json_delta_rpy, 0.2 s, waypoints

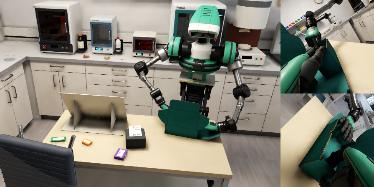R 468 -150 883, 25 1 -97, 0 100 1, 23, tips 16 31 123, 23 70 125, 6 68 124, -10 41 60, -21 40 55. L 456 73 846, -11 -52 -85, 0 85 -52, 28, tips 50 -105 75, 27 -143 97, 4 -154 102, -18 -145 97, -40 -122 86. Base. Camera 1912 16 1818, -87 -22 -45, -26 96 3

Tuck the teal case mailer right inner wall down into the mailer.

{"right": {"position": {"x": 1.1, "y": -1.8, "z": -7.3}, "rotation": {"roll": -0.6, "pitch": 0.2, "yaw": 0.0}, "grip": 0.19, "thumb": {"thumb_x": 0.0, "thumb_y": 2.5, "thumb_z": 0.0}, "index": {"index_x": 0.0, "index_y": -3.0, "index_z": 0.0}, "middle": {"middle_x": 0.0, "middle_y": -2.2, "middle_z": 0.1}, "ring": {"ring_x": -0.1, "ring_y": 0.0, "ring_z": -0.1}, "little": {"little_x": 0.3, "little_y": 0.0, "little_z": 0.0}}, "left": {"position": {"x": -0.9, "y": 1.1, "z": -11.8}, "rotation": {"roll": 1.4, "pitch": 0.7, "yaw": 0.1}, "grip": 0.33, "thumb": {"thumb_x": -0.3, "thumb_y": 3.1, "thumb_z": 5.0}, "index": {"index_x": 0.2, "index_y": 0.3, "index_z": 0.1}, "middle": {"middle_x": 0.0, "middle_y": 0.0, "middle_z": 0.1}, "ring": {"ring_x": 0.1, "ring_y": -0.1, "ring_z": -0.2}, "little": {"little_x": -0.4, "little_y": 1.6, "little_z": 2.0}}, "base": {"forward": 0.0, "left": 0.1, "turn_left": 0.0}}
